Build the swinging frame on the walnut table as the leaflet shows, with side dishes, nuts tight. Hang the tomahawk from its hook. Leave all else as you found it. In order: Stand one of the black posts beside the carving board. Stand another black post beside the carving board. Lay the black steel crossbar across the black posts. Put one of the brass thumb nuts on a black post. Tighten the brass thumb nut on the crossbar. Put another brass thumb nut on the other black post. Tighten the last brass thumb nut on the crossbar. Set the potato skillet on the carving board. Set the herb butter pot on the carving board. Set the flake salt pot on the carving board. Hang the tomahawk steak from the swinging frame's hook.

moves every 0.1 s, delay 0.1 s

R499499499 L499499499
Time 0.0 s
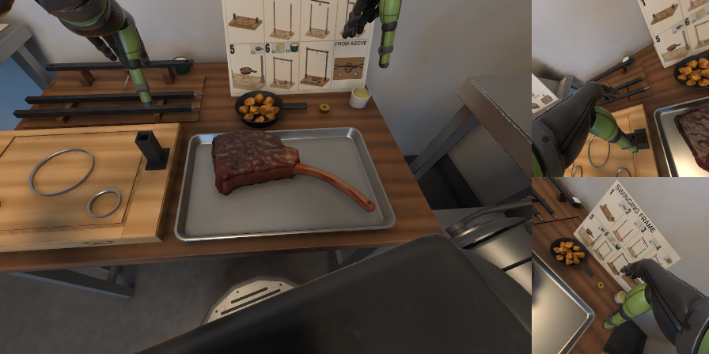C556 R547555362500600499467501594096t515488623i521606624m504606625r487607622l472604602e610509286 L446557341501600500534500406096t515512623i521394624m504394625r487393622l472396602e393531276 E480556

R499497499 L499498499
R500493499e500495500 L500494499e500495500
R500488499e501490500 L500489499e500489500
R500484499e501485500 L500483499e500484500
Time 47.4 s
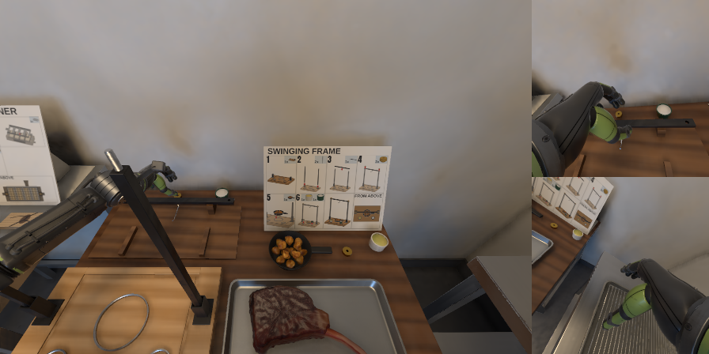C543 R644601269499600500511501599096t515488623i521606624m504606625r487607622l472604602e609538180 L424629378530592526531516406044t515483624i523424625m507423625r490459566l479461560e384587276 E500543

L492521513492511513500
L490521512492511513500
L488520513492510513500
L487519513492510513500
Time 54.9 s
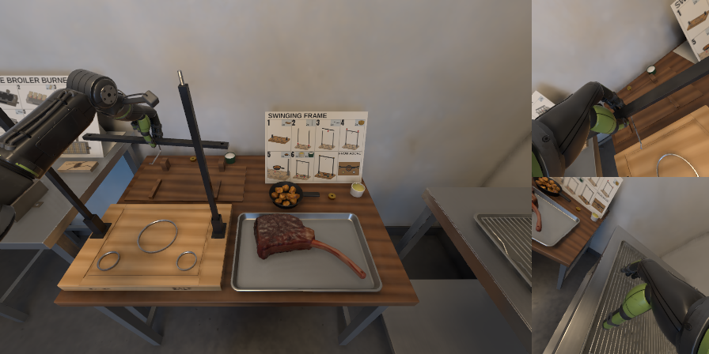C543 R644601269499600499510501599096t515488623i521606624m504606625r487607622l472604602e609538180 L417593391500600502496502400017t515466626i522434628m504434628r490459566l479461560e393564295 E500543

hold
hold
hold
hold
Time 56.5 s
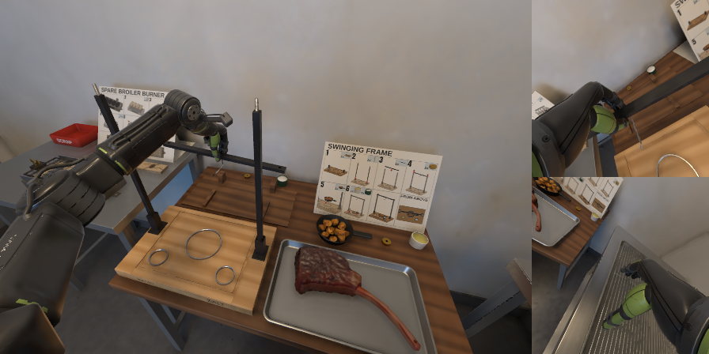C537 R649603227499600500537501593096t515488623i521606624m504606625r487607622l472604602e592540151 L463595406501600502469502405017t515466626i522434628m504434628r490459566l479461560e414566320 E516537

hold
L499477500
L499455501501501499500
L499444499
L497447496501501500500
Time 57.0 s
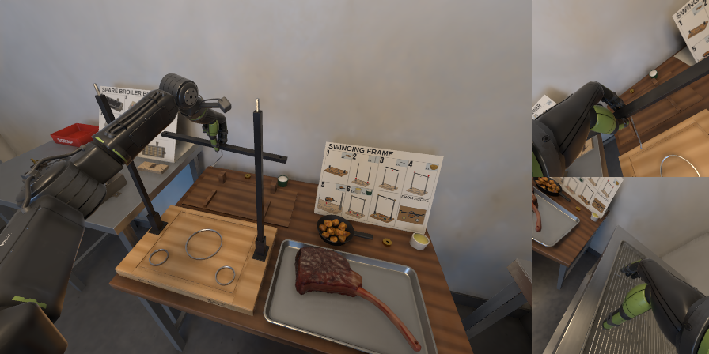C537 R649603227499600500537501593096t515488623i521606624m504606625r487607622l472604602e592540151 L463581406502600503468503405017t515466626i522434628m504434628r490459566l479461560e416560322 E516537

L493447494501501500500
L489448491501501499500
L485450487
L482452484e493477494
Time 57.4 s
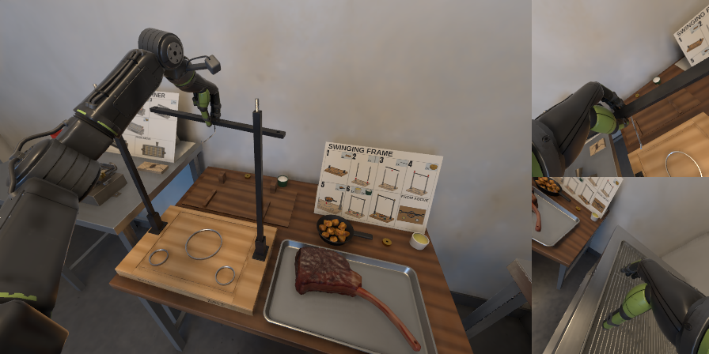C537 R649603227499600500537501593096t515488623i521606624m504606625r487607622l472604602e592540151 L459559403502600504467505406017t515466626i522434628m504434628r490459566l479461560e417550322 E516537

L484452481501499500500e493475494
L486451480501498500500
L491451480500498500500
L494451480499498500500
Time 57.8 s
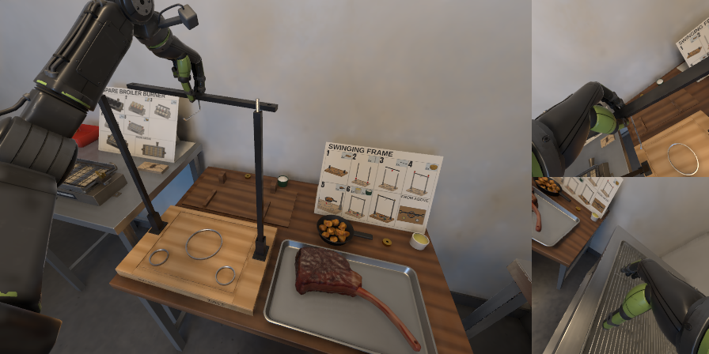C537 R649603227499600500537501593096t515488623i521606624m504606625r487607622l472604602e592540151 L453539395503600505469505405017t515466626i522434628m504434628r490459566l479461560e415540320 E516537

L494455476499497501500
L491462470498497502500
L487478464498498502500
L483493462497499501500
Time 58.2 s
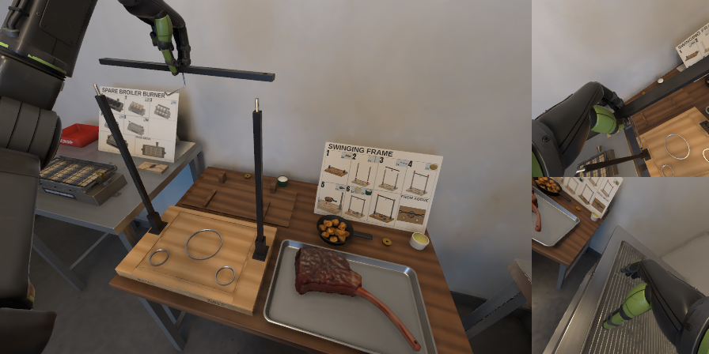C537 R649603227499600500537501593096t515488623i521606624m504606625r487607622l472604602e591540151 L450524383501600503472503404017t515466626i522434628m504434628r490459566l479461560e414532317 E516537

L486507474
L492513489e484509494
L498510498
L500503500
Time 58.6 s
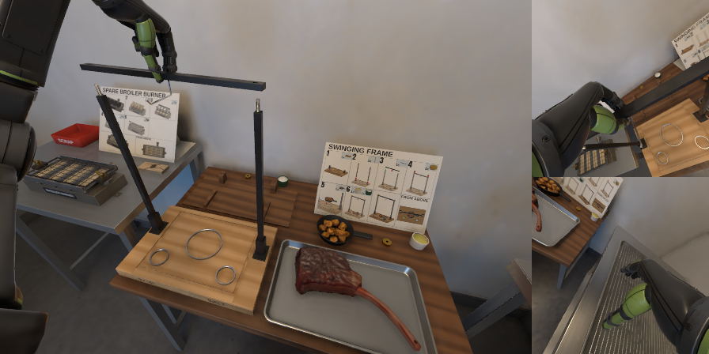C537 R649603227499600500537500593096t515488623i521606624m504606625r487607622l472604602e592540152 L446528376500600501473501404017t515466626i522434628m504434628r490459566l479461560e407536314 E516537

hold
hold
hold
hold
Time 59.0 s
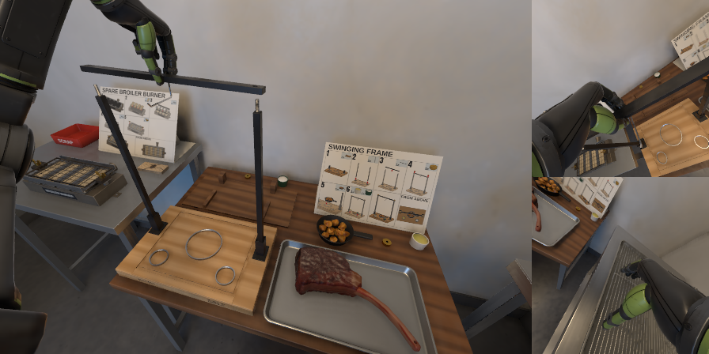C537 R649603227499600500537501593096t515488623i521606624m504606625r487607622l472604602e592540152 L446528376500600501473501404017t515466626i522434628m504434628r490459566l479461560e407536314 E516537

hold
L499498499
hold
hold
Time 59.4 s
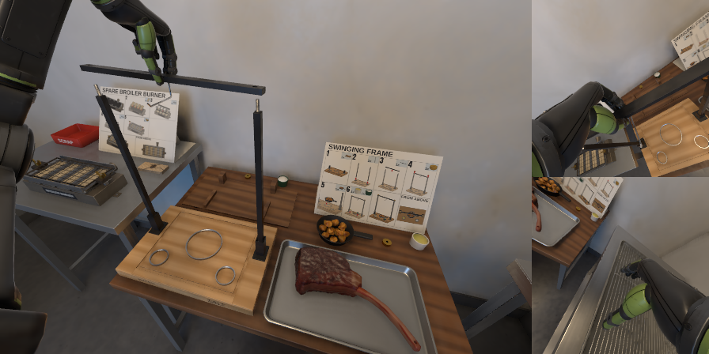C537 R649603227499600500537501593096t515488623i521606624m504606625r487607622l472604602e592540152 L446528376500600501473501404017t515466626i522434628m504434628r490459566l479461560e407536314 E516537

hold
L500501499501499499500
L500504499502498499500
L500505499502498498500
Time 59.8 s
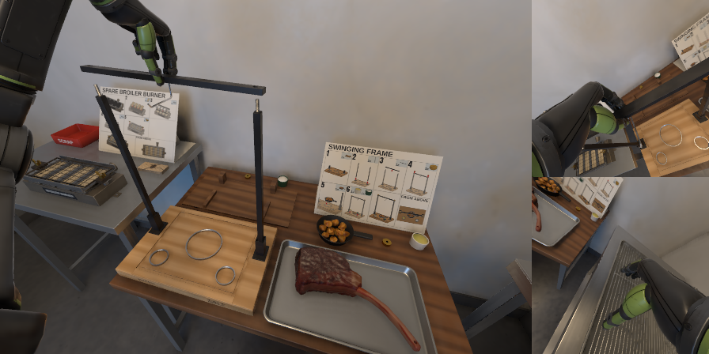C537 R649603227499600500537501593096t515488623i521606624m504606625r487607622l472604602e592540152 L447529376501600502474502403017t515466626i522434628m504434628r490459566l479461560e406537314 E516537

L499504498502498498500
L499504498502499498500
L500504499502499498500
L500502499
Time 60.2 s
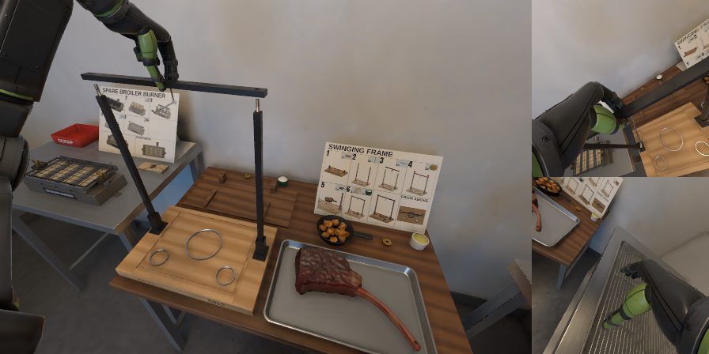C537 R649603227499600500537501593096t515488623i521606624m504606625r487607622l472604602e592540152 L447532376504600505476506403017t515466626i522434628m504434628r490459566l479461560e404540313 E516537

L500500499
hold
hold
L499500499
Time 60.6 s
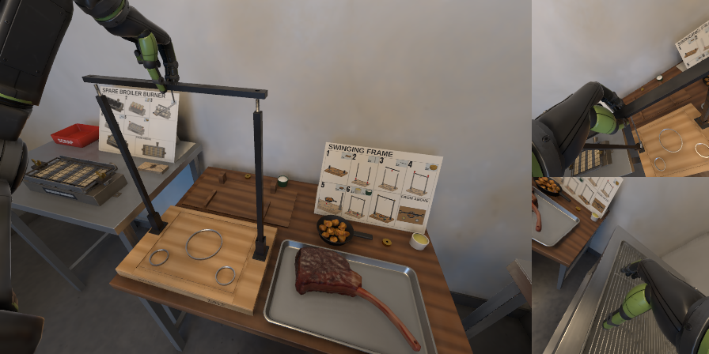C537 R649603227499600500537501593096t515488623i521606624m504606625r487607622l472604602e592540152 L447532376504600505476506403017t515466626i522434628m504434628r490459566l479461560e403541313 E516537

L499502500
L499504500501500499500
L499504500
L499504499
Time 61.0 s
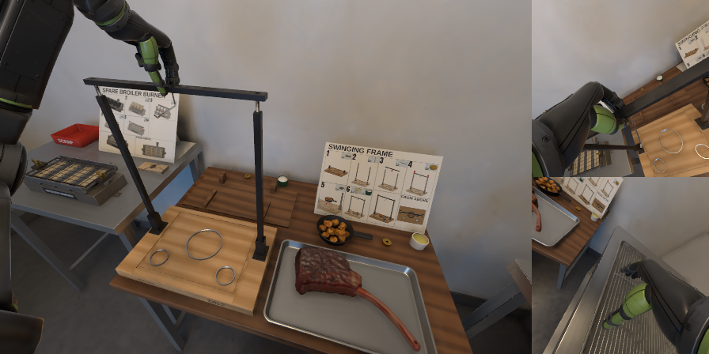C537 R649603227499600500537501593096t515488623i521606624m504606625r487607622l472604602e592540152 L447534376505600506476507403017t515466626i522434628m504434628r490459566l479461560e402542312 E516537

L499504499
L500504499
L500504499
L500505500
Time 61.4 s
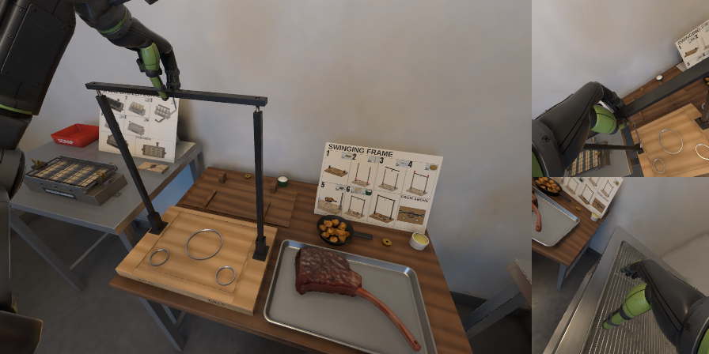C537 R649603227499600500537501593096t515488623i521606624m504606625r487607622l472604602e592540152 L447537376505600506476507403017t515466626i522434628m504434628r490459566l479461560e401544312 E516537

L499505500
L499504499
L499504499
L500504499
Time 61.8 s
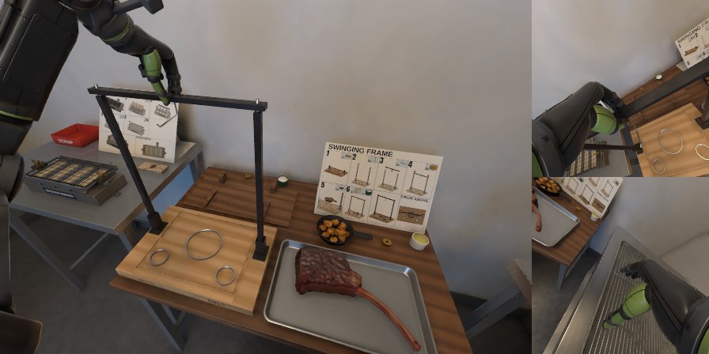C537 R649603227499600500537501593096t515488623i521606624m504606625r487607622l472604602e592540152 L447539376505600506477507403017t515466626i522434628m504434628r490459566l479461560e400545312 E516537

hold
hold
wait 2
Lt498496499i499507499m501510497
L499499500t499499500i500503500m500504499
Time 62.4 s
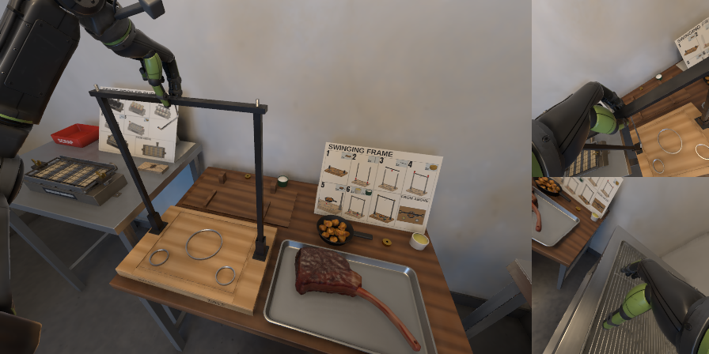C537 R649603227499600500537501593096t515488623i521606624m504606625r487607622l472604602e592540152 L447540376505600506477507403017t515466626i522434628m504434628r490459566l479461560e400546311 E516537

Lt500501500i500499500m500499500
Lt501500499i500495500m499495500
Lt500502499i499494499m499494499
Lt500513498i500487498m500487498
